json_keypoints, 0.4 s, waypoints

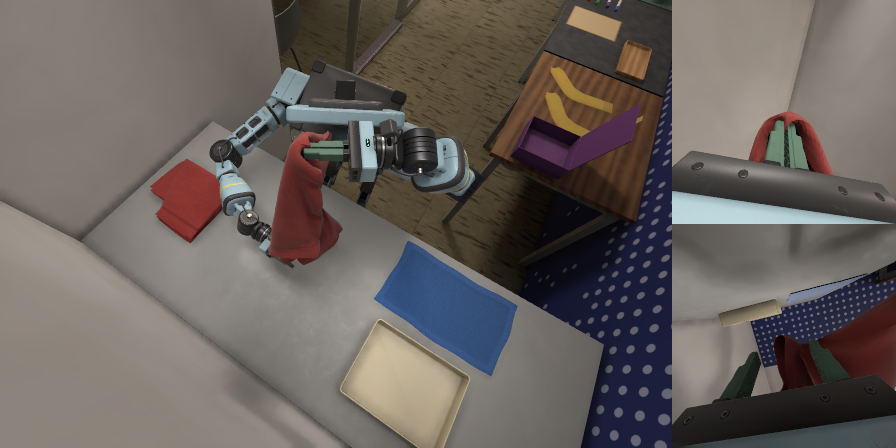R 602 58 901, 8 98 -17, -100 8 1, 68. L 554 107 1444, 48 -88 0, -88 -48 -1, 3. Base. Camera 870 302 1907, -40 -16 -90, -45 89 4
{"right": {"points": [592.8, -59.4, 921.1, 646.1, 54.9, 900.3, 558.4, 62.1, 901.4]}, "left": {"points": [497.3, 213.0, 1443.6, 544.2, 101.9, 1444.1, 564.4, 112.8, 1444.3]}, "base": [0.0, 0.0, 0.000]}

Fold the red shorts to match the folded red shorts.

{"right": {"points": [592.7, -59.5, 921.2, 646.1, 54.8, 900.4, 558.4, 62.0, 901.5]}, "left": {"points": [497.2, 212.8, 1443.8, 545.2, 102.3, 1444.8, 562.8, 111.8, 1444.9]}, "base": [-0.1, -0.1, 0.000]}
